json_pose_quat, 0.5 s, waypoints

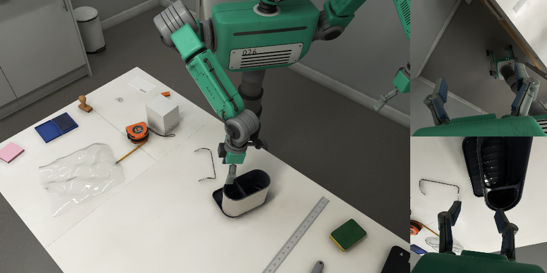R 552 -256 159, -2 -11 -99, 100 -9 -1, 67. L 503 304 306, 0 0 -100, 0 -100 0, 116. Base. Camera 1159 -462 1039, -65 14 -75, 19 98 1
{"right": {"position": [0.552, -0.256, 0.159], "rotation": [0.034, 0.737, 0.674, -0.047], "gripper": 0.067}, "left": {"position": [0.503, 0.304, 0.306], "rotation": [0.001, 1.000, 0.000, -0.001], "gripper": 0.116}, "base": [0.000, 0.000, 0.000]}

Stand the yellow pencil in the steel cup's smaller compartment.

{"right": {"position": [0.496, -0.345, 0.153], "rotation": [0.057, 0.888, 0.435, -0.138], "gripper": 0.030}, "left": {"rotation": [0.000, 1.000, 0.000, -0.001]}}
